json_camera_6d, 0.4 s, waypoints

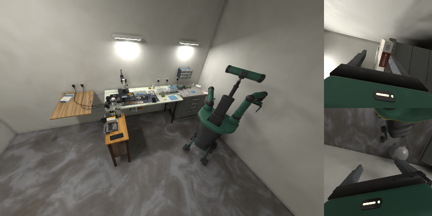R 1315 21 1585, -12 78 61, -74 -48 47, 110. L 969 -281 2275, 6 -61 79, -12 78 61, 80. Base. Camera 1105, 12 -78 -61
{"right": {"position": [1.315, 0.021, 1.585], "rotation": [-0.663, 0.396, -0.635, -0.739, -0.478, 0.474], "gripper": 0.110}, "left": {"position": [0.969, -0.281, 2.275], "rotation": [0.991, 0.132, 0.022, -0.118, 0.784, 0.609], "gripper": 0.080}, "base": [0.000, 0.000, 0.000]}

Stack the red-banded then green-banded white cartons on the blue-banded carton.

{"right": {"position": [1.315, 0.020, 1.585], "rotation": [-0.663, 0.396, -0.635, -0.739, -0.479, 0.474], "gripper": 0.110}, "left": {"position": [0.967, -0.277, 2.324], "rotation": [0.992, 0.117, 0.043, -0.118, 0.785, 0.608], "gripper": 0.080}, "base": [0.000, 0.000, 0.000]}
